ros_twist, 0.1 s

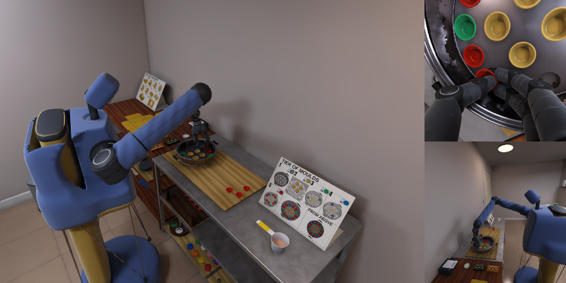R 743 236 58, 19 -14 -97, -80 55 -24, 0, tips 0 -10 176, 15 8 178, -15 8 178. Base. Camera 60 -1252 1093, 39 76 -52, 90 -44 2

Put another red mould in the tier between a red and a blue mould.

twist: {linear: {x: 0.002, y: 0.001, z: -0.005}, angular: {x: 0.00, y: 0.00, z: 0.00}}
gripper: {position: 0.000}
thumb: {thumb_x: 0.000, thumb_y: 0.000, thumb_z: 0.000}
index: {index_x: 0.000, index_y: 0.000, index_z: 0.000}
middle: {middle_x: 0.000, middle_y: 0.000, middle_z: 0.000}
cmd_vel: {linear: {x: 0.000, y: 0.000}, angular: {z: 0.00}}
